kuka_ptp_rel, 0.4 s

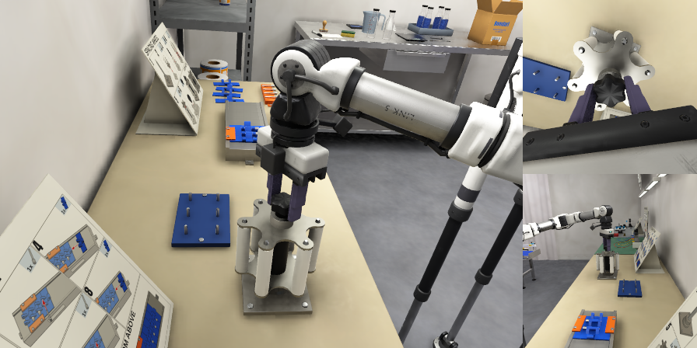R joints -46 98 81 92 82 99 117, 777 -5 185, 0 0 -100, -27 96 0, 42. Torso joints 672. Camera 1017 438 546, -34 -78 -52, -93 36 7

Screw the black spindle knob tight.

PTP_REL {A1 0.21, A2 -0.41, A3 -0.39, A4 -0.39, A5 0.04, A6 0.75, A7 14.00}
GRIP(32.4)
